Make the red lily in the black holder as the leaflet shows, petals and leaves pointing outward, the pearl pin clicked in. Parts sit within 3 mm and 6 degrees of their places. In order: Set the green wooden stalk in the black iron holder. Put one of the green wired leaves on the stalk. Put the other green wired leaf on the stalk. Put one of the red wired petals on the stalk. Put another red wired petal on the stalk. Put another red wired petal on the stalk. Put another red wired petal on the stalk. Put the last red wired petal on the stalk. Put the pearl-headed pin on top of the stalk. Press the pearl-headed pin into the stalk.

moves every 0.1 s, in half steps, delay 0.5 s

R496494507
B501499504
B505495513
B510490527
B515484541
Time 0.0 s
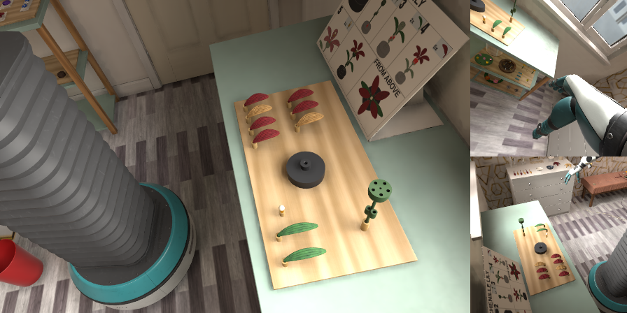C554 R421625229500600500600500499096t515488623i521606624m504606625r487607622l472604602e334543264

B519480554
B523476564
B526474572
B529472577
R499494506 B530471580
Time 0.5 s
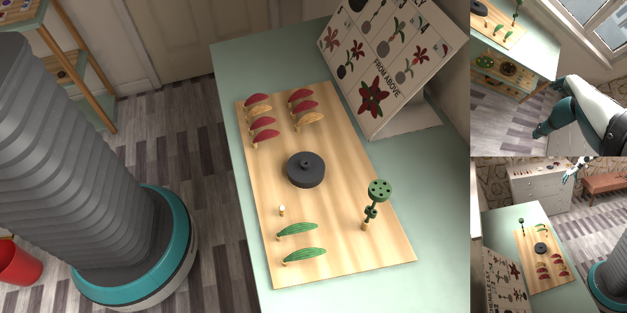C554 R431625232500600500600500504096t515488623i521606624m504606625r487607622l472604602e340543263

B530472580
B528473576
B526475571
B522477562
B519481552
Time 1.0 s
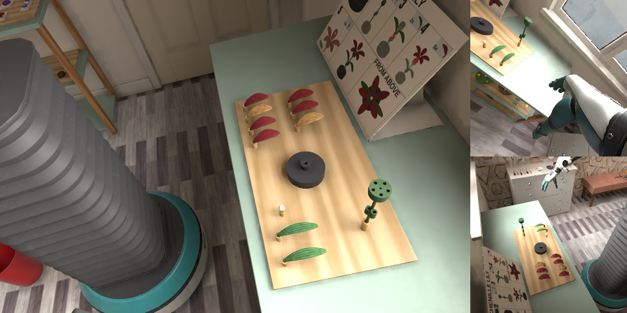C554 R480625250500600500596500528096t515488623i521606624m504606625r487607622l472604602e382543258

R487492502 B514485540
B509491526
B504496512
hold
hold
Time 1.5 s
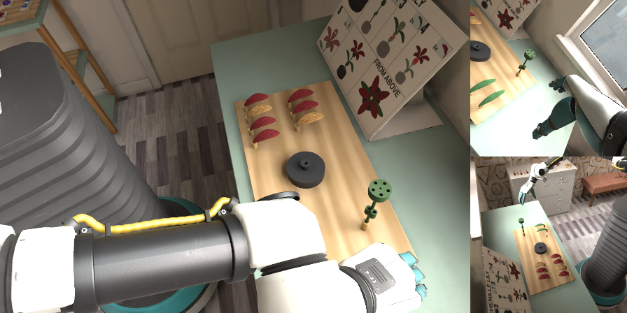C554 R526626281499600500586500551096t515488623i521606624m504606625r487607622l472604602e429542265

hold
hold
hold
hold
hold
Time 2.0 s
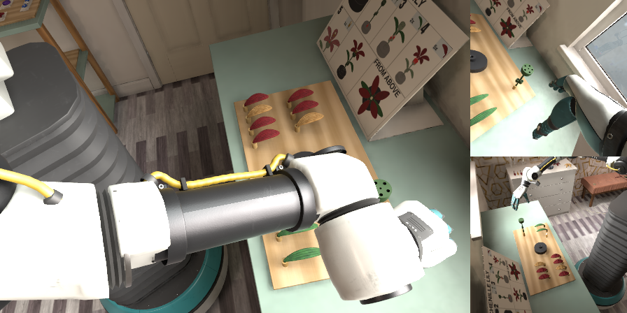C554 R536625291500600500582500557096t515488623i521606624m504606625r487607622l472604602e444542270

hold
hold
hold
hold
Ri501500500r500494501l500499500
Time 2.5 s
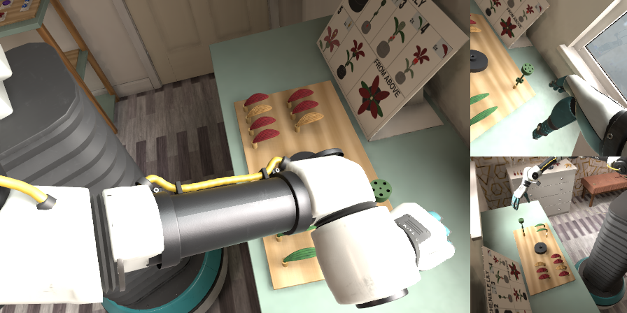C554 R535626291500600500582500557096t515488623i521606624m504606625r487607622l472604602e443543270

Ri502500500m501500500r500467498l502482507
Rm502500500r502439474l505451500
Ri502500500m502500500r502447453l507439474
Rr504473453l505459452
Rl503486463
Rr500499492l500500483
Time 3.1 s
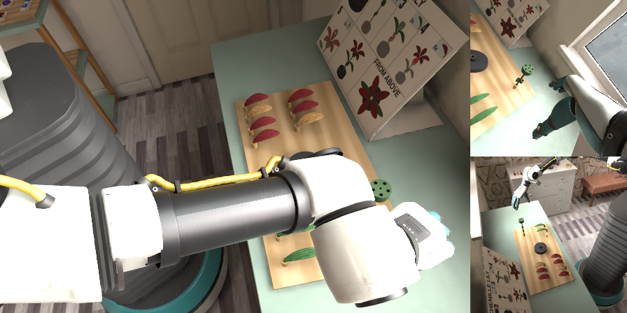C554 R535625291500600500582500557096t515488623i521606624m504606625r487605622l472604602e443543270

Rr500500498
Rr500500498l500501497
Rr500500498
R492494505500498500500r500500498
R491494506502496501500r500500498
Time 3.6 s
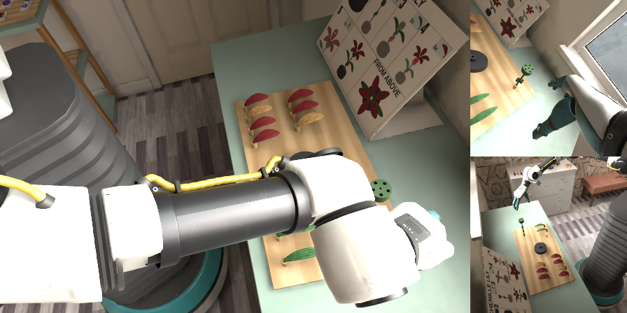C554 R535625291500600500583500557096t515488623i524605624m506606625r490540571l478538565e443543270

R490496508502496501500l501500500
R491498511502496501500
R492496516502494501500
R495496523502492501500
R498498529502492501500
R500498538501492503500
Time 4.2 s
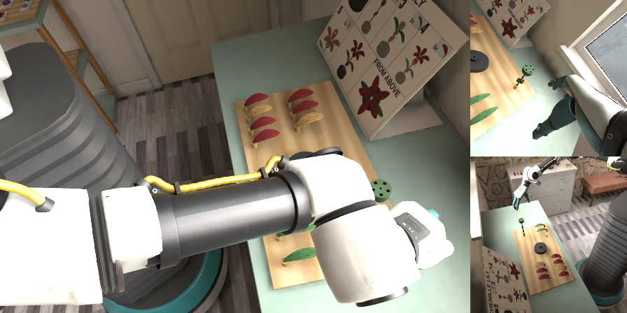C554 R535625291500600501582500558096t515488623i524605624m506606625r490540567l478539560e443545269

R505496545499492502500
R509492550500492500500
R510488556500492500500
R511484558498492499500
R513480559498494499500
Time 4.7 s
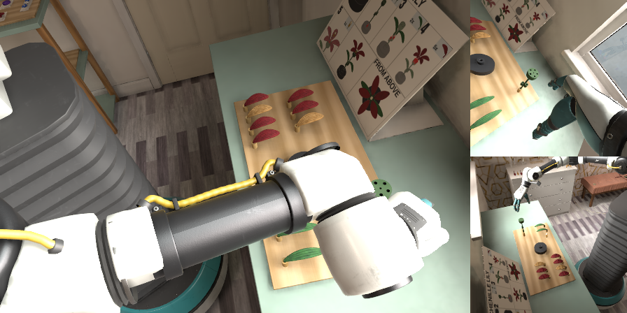C554 R535626296498600502578500562096t515488623i524605624m506606625r490540566l479539560e440557269

R514478558498494499500
R512476552
R510478544498496499500
R507478535
R504484524498498499500
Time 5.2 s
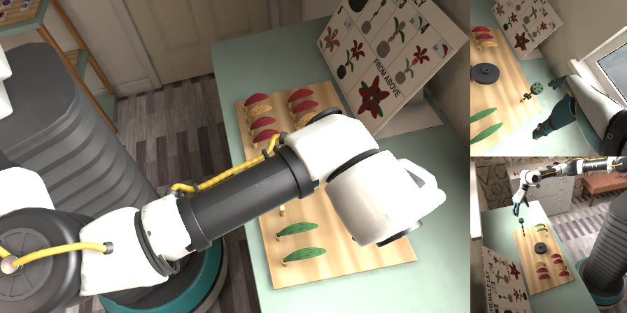C554 R537624308497600502574501568096t515488623i524605624m506606625r490540566l479539560e443573277

R501488514
hold
hold
hold
hold
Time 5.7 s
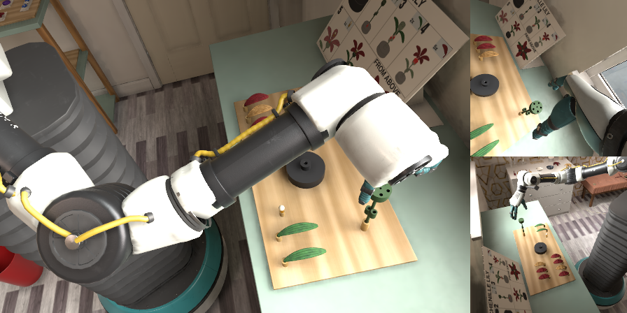C554 R541619320498600500571501570096t515488623i524605624m506606625r490540566l479539560e448581288

hold
R496494502
R495492504
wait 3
R495510497t500510501i500486501m500489500
R495522492t500512501i500485501m500488500
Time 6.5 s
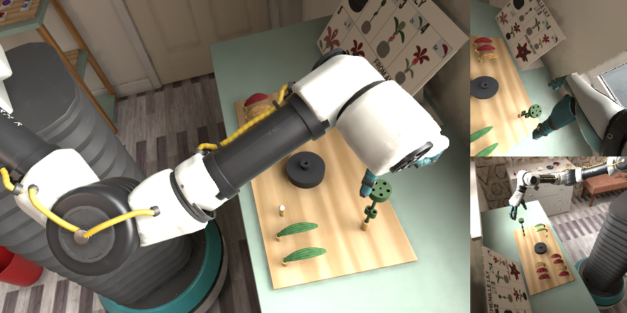C554 R541618322498600500571501570096t515488623i524605624m506606625r490540566l479539560e449582290

R496530491t500513501i500488500m500488500
R495530492t500512500i500489500m500488500
R495532497t500512500i500488500m500488500
R496532500t500512500i500489500m500488500
R497532501t500510500i500495500m500495500
R497532501t500503500i500497500m500495500
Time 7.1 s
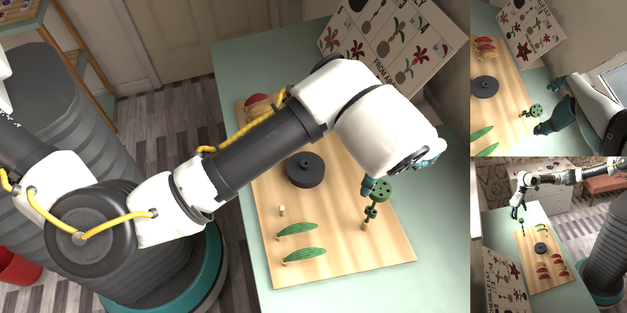C554 R541620321498600500571501571084t515496624i524593626m506597625r490540566l479539560e448582289

R496528502t500502500m500496500
R497522501t500501500i500497500m500498500
R497510501t500507499i499496499m500497499r500501498l500500498
Rt500502500i500499500m500498500r500501500l500500499
Rt500499500i500502500m500499500l500500501
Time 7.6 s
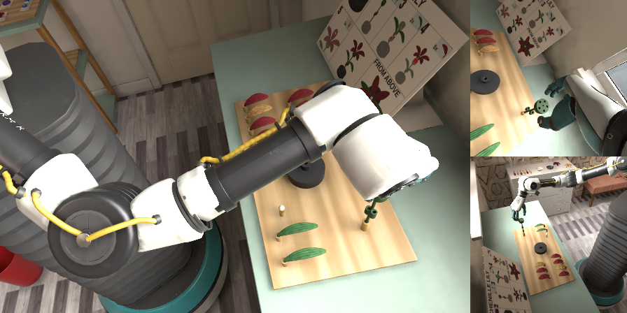C554 R541629320498600500571501570049t515515625i524577626m506580625r490540566l479539560e447586290

Rm500501500r500500501l500500501
Rt500499500
Rt500512500i500488500m500488500
Ri500488500m500488500
Rt500512500i500488500m500488500
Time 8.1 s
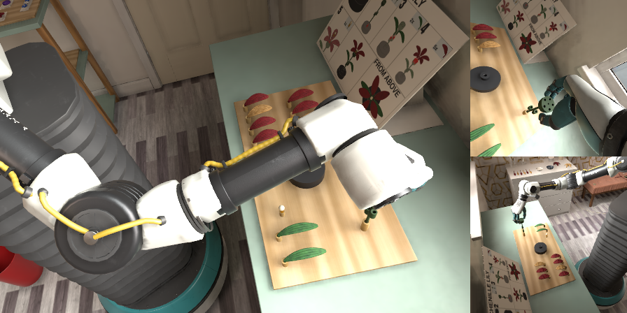C554 R541634320498600500571501571042t515519624i524575625m506576625r490541566l479539559e446588292

Rt500501500i500499500m500498500
Rt501504499i499498499m500500499r500500499
Rt501509497i499496498m500498498r500500497l500500498
Rt501512497i499493498m500496498l501500497
Rr500500497
Ri499492498m500495498r500500497l501501497
